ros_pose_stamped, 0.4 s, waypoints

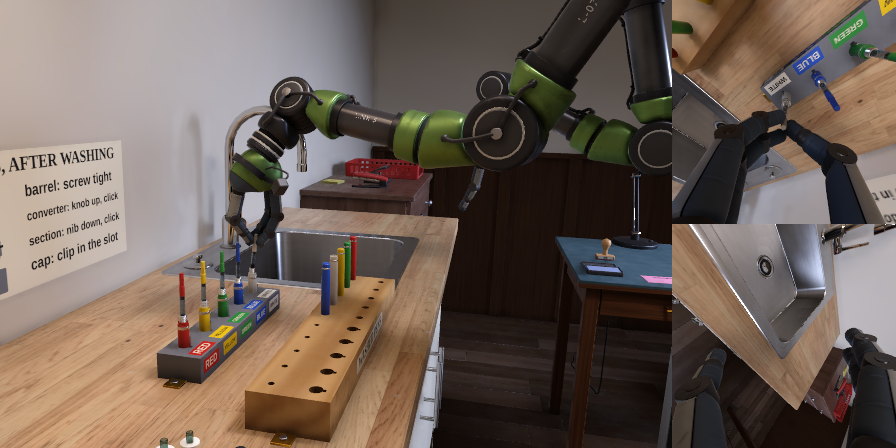R 392 -339 201, 67 -27 -70, 64 -27 72, 126, tips 0 -75 146, 12 74 147, -12 74 147. L 669 126 140, 12 -16 -98, 65 76 -5, 0, tips 0 8 145, 12 -7 147, -12 -4 145. Base. Camera 260 1032 365, 27 -94 -20, -96 -28 2
right_pose: {position: {x: 0.3923, y: -0.3385, z: 0.2011}, orientation: {x: 0.765, y: 0.513, z: 0.219, w: 0.322}}
right_gripper: {position: 0.1261}
right_thumb: {thumb_x: 0.0000, thumb_y: -0.0749, thumb_z: 0.1456}
right_index: {index_x: 0.0115, index_y: 0.0737, index_z: 0.1467}
right_middle: {middle_x: -0.0115, middle_y: 0.0737, middle_z: 0.1467}
left_pose: {position: {x: 0.6693, y: 0.1265, z: 0.1403}, orientation: {x: 0.342, y: 0.934, z: -0.054, w: 0.082}}
left_gripper: {position: 0.0000}
left_thumb: {thumb_x: 0.0000, thumb_y: 0.0076, thumb_z: 0.1452}
left_index: {index_x: 0.0115, index_y: -0.0070, index_z: 0.1470}
left_middle: {middle_x: -0.0115, middle_y: -0.0037, middle_z: 0.1453}
base: {forward: 0.0000, left: 0.0000, turn_left: 0.000}

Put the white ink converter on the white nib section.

right_pose: {position: {x: 0.3927, y: -0.3386, z: 0.2009}, orientation: {x: 0.764, y: 0.513, z: 0.219, w: 0.323}}
right_index: {index_x: 0.0115, index_y: 0.0736, index_z: 0.1468}
right_middle: {middle_x: -0.0115, middle_y: 0.0736, middle_z: 0.1468}
left_pose: {position: {x: 0.6799, y: 0.1173, z: 0.1370}, orientation: {x: 0.338, y: 0.941, z: -0.020, w: -0.019}}
left_gripper: {position: 0.0005}
left_thumb: {thumb_x: 0.0000, thumb_y: 0.0057, thumb_z: 0.1447}
left_index: {index_x: 0.0115, index_y: -0.0014, index_z: 0.1448}
left_middle: {middle_x: -0.0115, middle_y: -0.0028, middle_z: 0.1452}
base: {forward: 0.0001, left: 0.0000, turn_left: 0.000}
